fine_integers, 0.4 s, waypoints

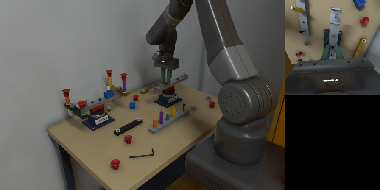R 538 -210 921, 0 0 -100, 98 18 0, 19. Base. Camera -165 622 1380, 65 -62 -44, -70 -72 -2
53779,-21021,92064,-20149,-24097,43,1866,0,0,0

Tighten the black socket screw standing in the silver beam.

53765,-21082,92003,-7761,-30358,-30,1866,34,-26,4
